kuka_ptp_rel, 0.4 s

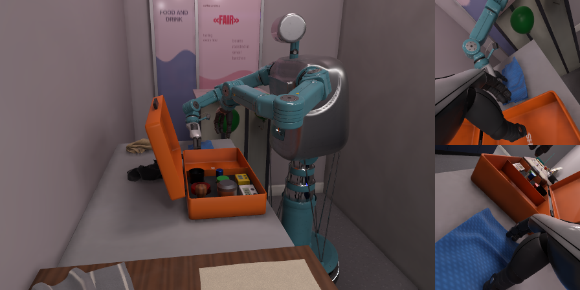R joints 74 28 -81 78 97 -56 -50, 512 -56 822, 0 0 -100, 1 100 0, 91, tips 15 -6 124, 21 99 126, 4 102 126. L joints 82 54 -74 125 85 -60 -4, 409 117 963, 0 0 -100, -30 95 -1, 58, tips 15 -10 125, 21 -83 126, 4 -84 126. Torso joints 277. Base. Camera 621 1407 1340, -13 -94 -31, -99 14 0

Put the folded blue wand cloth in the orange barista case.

R: PTP_REL {A1 1.11, A2 2.72, A3 1.27, A4 2.32, A5 1.01, A6 -2.05, A7 0.07}
R: GRIP(69.0)
R: SET_thumb({thumb_x 0.2, thumb_y 3.6, thumb_z 0.3})
R: SET_index({index_x -0.1, index_y -2.1, index_z 0.2})
R: SET_middle({middle_x 0.1, middle_y -3.3, middle_z 0.0})
L: PTP_REL {A1 0.36, A2 -13.44, A3 -1.45, A4 -9.15, A5 0.07, A6 -1.52, A7 -4.60}
L: GRIP(62.0)
